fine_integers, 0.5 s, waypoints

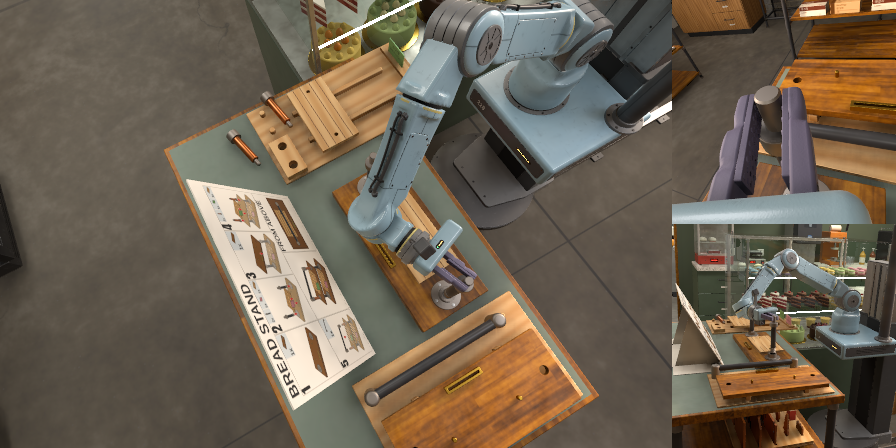R 583 325 191, -35 94 1, 94 35 0, 15. Base. Camera 799 329 853, -11 -30 -95, -87 49 -5
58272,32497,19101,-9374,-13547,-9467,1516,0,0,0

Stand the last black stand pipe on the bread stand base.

58291,32504,18639,-9378,-13533,-9470,0,-8,2,0
